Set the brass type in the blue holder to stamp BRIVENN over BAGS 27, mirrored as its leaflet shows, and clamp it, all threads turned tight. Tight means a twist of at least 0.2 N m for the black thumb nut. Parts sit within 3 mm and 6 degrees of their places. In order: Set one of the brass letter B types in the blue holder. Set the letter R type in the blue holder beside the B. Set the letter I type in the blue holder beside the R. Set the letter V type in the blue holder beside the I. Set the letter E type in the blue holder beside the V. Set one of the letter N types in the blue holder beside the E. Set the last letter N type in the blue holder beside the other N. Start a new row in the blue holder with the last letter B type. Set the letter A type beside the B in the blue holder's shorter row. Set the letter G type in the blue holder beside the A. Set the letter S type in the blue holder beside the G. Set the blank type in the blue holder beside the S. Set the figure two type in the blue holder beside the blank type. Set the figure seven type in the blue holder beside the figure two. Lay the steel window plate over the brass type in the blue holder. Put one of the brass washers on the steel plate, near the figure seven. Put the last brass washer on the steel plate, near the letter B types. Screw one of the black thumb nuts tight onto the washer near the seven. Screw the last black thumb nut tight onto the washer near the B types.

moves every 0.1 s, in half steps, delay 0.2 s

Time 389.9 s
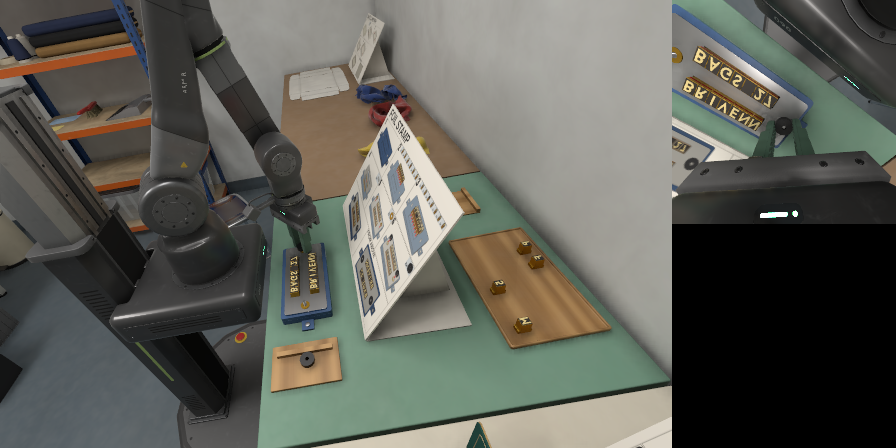C538 R465626391500600500437500578023e448477401

hold
R500500498500500500510
R500500498500500500507
hold
hold
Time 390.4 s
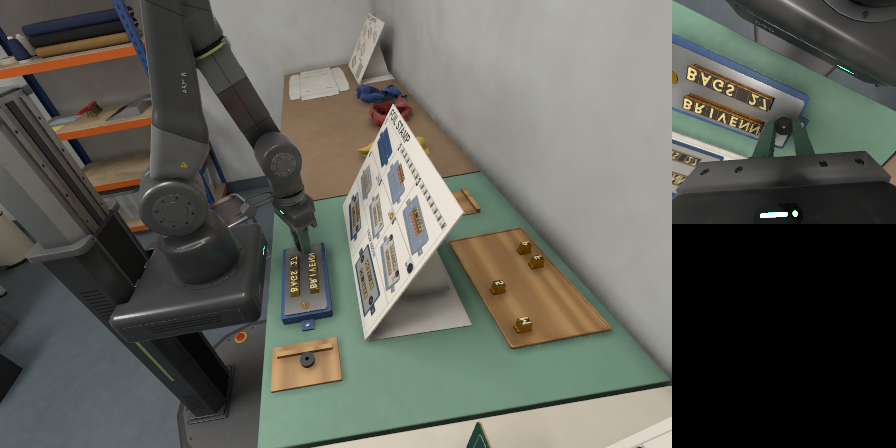C538 R465626391500600500444500583023e448477401

R498500500500496500500
R498500500500480500500
R498500500500460500500
R498498500500430500500
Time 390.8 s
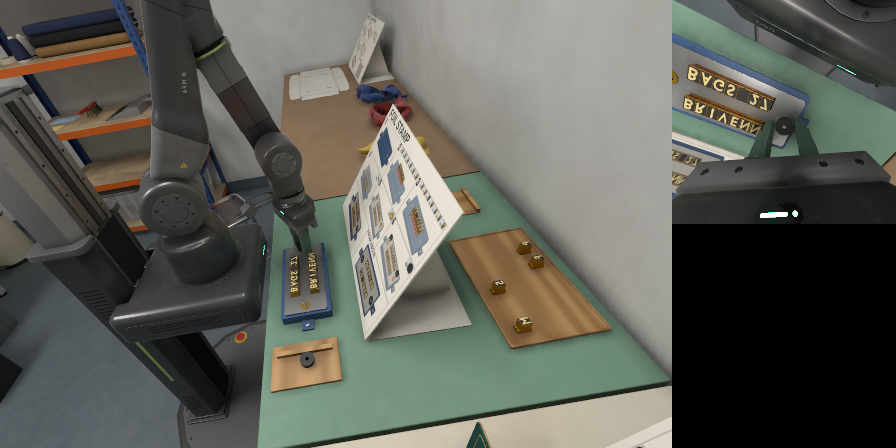C538 R465626391500600500443500582030e448477401

R498498500500402500500
R500500498500390500500
R500500498500388500500
R500500500500386500500
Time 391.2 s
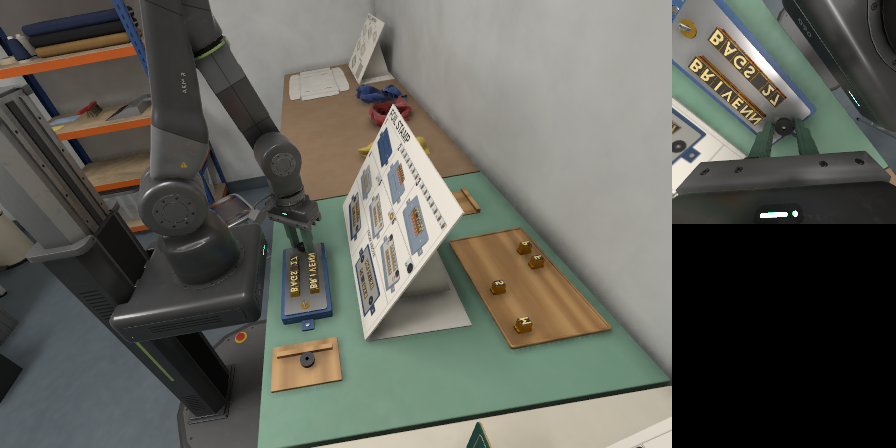C538 R465626391500600500410500544030e448477401

R500500500500386500500
R500500500500386500500
R498500500500386500500
R498500500500386500500
